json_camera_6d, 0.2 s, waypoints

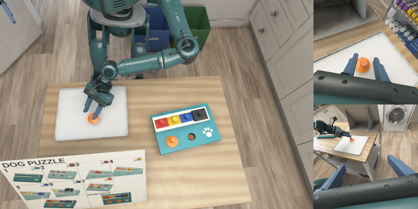R -622 -307 783, 43 88 21, -83 48 -27, 110. L -276 36 841, -47 80 37, -80 -56 19, 40. Base. Camera 876, 7 -40 -91
{"right": {"position": [-0.622, -0.307, 0.783], "rotation": [0.339, 0.057, -0.939, -0.834, 0.479, -0.272], "gripper": 0.110}, "left": {"position": [-0.276, 0.036, 0.841], "rotation": [-0.360, 0.211, -0.909, -0.804, -0.563, 0.188], "gripper": 0.040}, "base": [0.000, 0.000, 0.000]}

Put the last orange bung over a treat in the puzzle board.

{"right": {"position": [-0.622, -0.307, 0.783], "rotation": [0.339, 0.056, -0.939, -0.834, 0.479, -0.272], "gripper": 0.110}, "left": {"position": [-0.277, 0.044, 0.860], "rotation": [-0.359, 0.212, -0.909, -0.805, -0.564, 0.186], "gripper": 0.040}, "base": [0.000, 0.000, 0.000]}
